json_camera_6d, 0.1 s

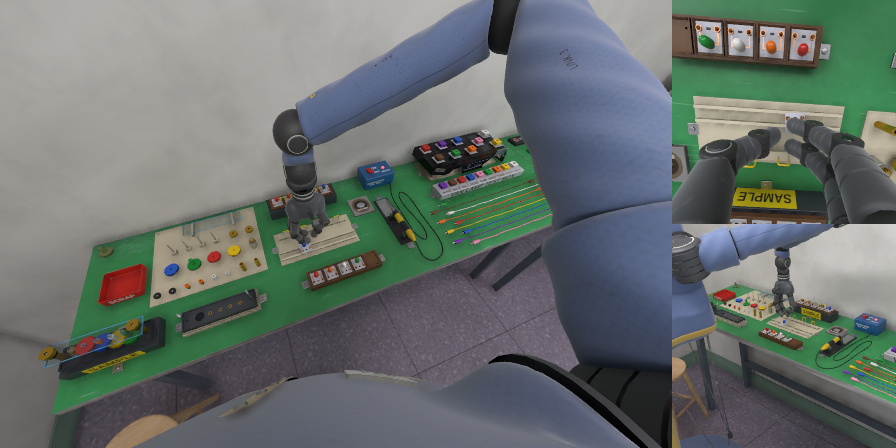R -84 32 793, 0 62 79, -93 29 -23, 5, tips 0 -15 176, 15 12 178, -15 12 178. Base. Head -5 52. Camera 730, 0 -61 -79
{"arm": {"position": [-0.084, 0.032, 0.793], "rotation": [0.367, 0.732, -0.574, -0.930, 0.289, -0.225], "gripper": 0.005, "thumb": [0.000, -0.015, 0.176], "index": [0.015, 0.012, 0.178], "middle": [-0.015, 0.012, 0.178]}, "base": [0.000, 0.000, 0.000], "head": [-0.083, 0.910]}

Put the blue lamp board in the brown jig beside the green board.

{"arm": {"position": [-0.108, 0.032, 0.804], "rotation": [0.381, 0.727, -0.571, -0.924, 0.302, -0.233], "gripper": 0.016, "thumb": [0.000, -0.020, 0.176], "index": [0.015, 0.018, 0.178], "middle": [-0.015, 0.019, 0.178]}, "base": [0.000, 0.000, 0.000], "head": [-0.084, 0.909]}
